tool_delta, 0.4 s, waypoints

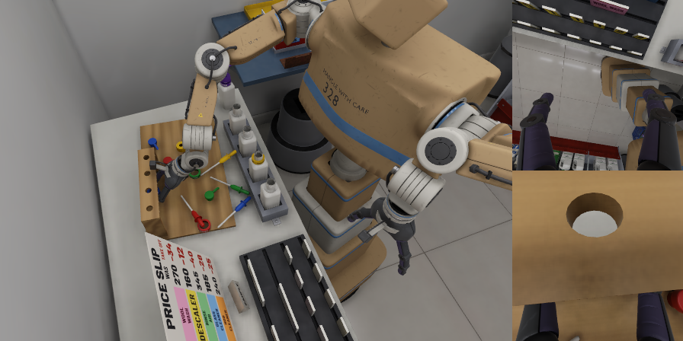R -323 1001 607, -67 74 -7, -10 0 100, 39, tips 0 -28 146, 0 27 147. L 261 740 318, 0 100 0, -59 0 81, 126, tips 0 75 146, 0 -74 147. Base. Camera 1876, 0 83 56, 100 0 0

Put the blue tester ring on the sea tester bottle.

R500500500500500500481t500510498i500485496 L500500500500500500500
